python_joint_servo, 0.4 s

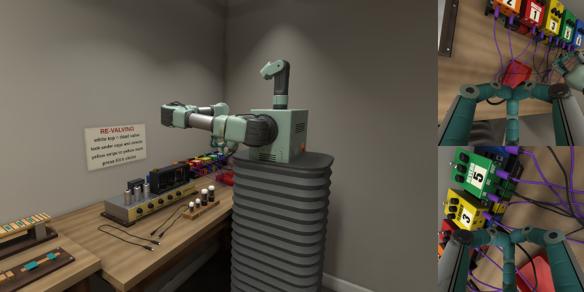R joints 90 66 -103 124 73 -80 -83, 516 -342 127, 55 -7 -84, -83 10 -55, 1, tips 0 -9 129, 8 2 134, -8 1 134. L joints 98 14 -83 126 102 -97 -81, 410 -77 250, 36 -36 -86, 61 -61 51, 2, tips 0 9 130, 6 -2 134, -11 -3 133. Torso joints 420. Base. Camera -318 1007 482, 54 -82 -17, -84 -55 1
right.servo_j([1.578, 1.160, -1.792, 2.163, 1.279, -1.401, -1.446])
right.gripper.move(0.001)
right.move_thumb(0.000, -0.009, 0.129)
right.move_index(0.008, 0.002, 0.134)
right.move_middle(-0.008, 0.001, 0.134)
left.servo_j([1.706, 0.250, -1.456, 2.197, 1.779, -1.693, -1.420])
left.gripper.move(0.002)
left.move_thumb(0.000, 0.009, 0.130)
left.move_index(0.006, -0.002, 0.134)
left.move_middle(-0.011, -0.003, 0.133)
torso.move(0.420)
base.move(0.000, 0.000, 0.000)

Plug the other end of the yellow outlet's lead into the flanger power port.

right.servo_j([1.367, 1.124, -1.802, 1.967, 0.998, -1.049, -1.688])
right.gripper.move(0.003)
right.move_thumb(0.000, -0.002, 0.125)
right.move_index(-0.011, -0.006, 0.118)
right.move_middle(0.012, -0.007, 0.118)
left.servo_j([1.656, 0.141, -1.627, 2.119, 1.571, -1.801, -0.985])
left.gripper.move(0.000)
left.move_thumb(0.000, 0.004, 0.128)
left.move_index(-0.008, 0.005, 0.122)
left.move_middle(0.002, 0.001, 0.123)
torso.move(0.423)
